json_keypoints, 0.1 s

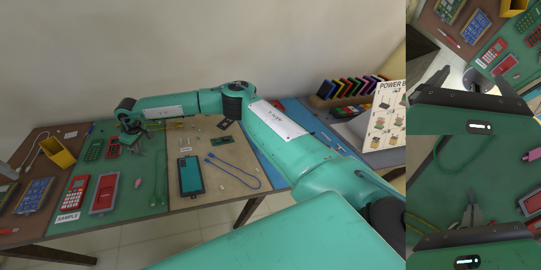R 621 107 21, 2 15 -99, -80 60 8, 4. L 441 410 213, 0 -1 -100, 39 -92 1, 110. Base. Camera 130 -24 558, 65 -23 -73, -33 -94 0
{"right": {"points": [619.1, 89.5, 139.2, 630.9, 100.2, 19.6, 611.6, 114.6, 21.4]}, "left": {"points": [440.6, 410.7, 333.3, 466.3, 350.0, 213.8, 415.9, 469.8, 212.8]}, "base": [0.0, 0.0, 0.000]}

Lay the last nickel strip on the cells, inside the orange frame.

{"right": {"points": [619.8, 89.5, 137.2, 631.6, 100.0, 17.6, 612.0, 114.7, 19.5]}, "left": {"points": [441.0, 410.8, 333.1, 466.6, 350.1, 213.6, 416.2, 469.9, 212.6]}}
